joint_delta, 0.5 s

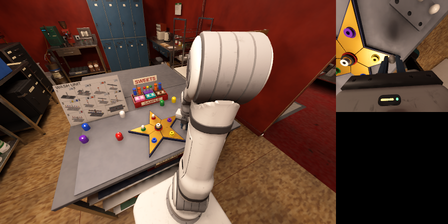R joints 30 4 134 0 42 21, 355 -175 988, 0 -1 -100, -77 -63 0, 19. Torso joints 492. Base. Camera -2 113 1529, 66 -32 -68, -44 -90 0

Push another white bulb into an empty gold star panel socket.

R298475518506505683490 B500500500
